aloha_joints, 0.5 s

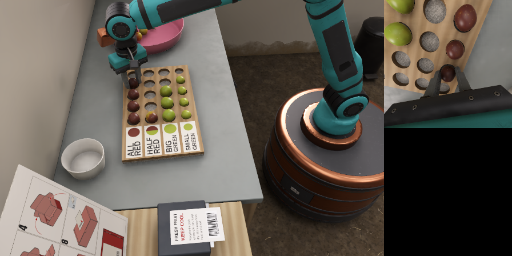R joints -8 26 79 0 75 62, 896 124 34, 0 0 -100, 81 59 0, 34. Camera 703 901 721, -1 -64 -77, -100 1 0
[-0.146, 0.449, 1.374, 0.002, 1.315, 1.087, 0.31]

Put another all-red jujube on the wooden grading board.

[-0.145, 0.447, 1.370, 0.002, 1.321, 1.085, 0.45]
